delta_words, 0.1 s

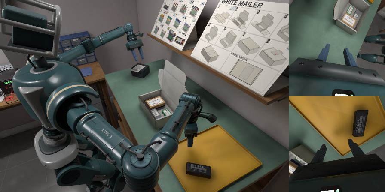R 152 587 451, 8 100 2, -6 3 -100, 71. L -69 464 1043, 28 84 -45, -76 -9 -64, 45. Base. Camera 703, -5 61 79, 100 8 0

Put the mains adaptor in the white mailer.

R right 15 down 10 near 55 cw 6 tipleft 2 close 1 L right 0 B500500500
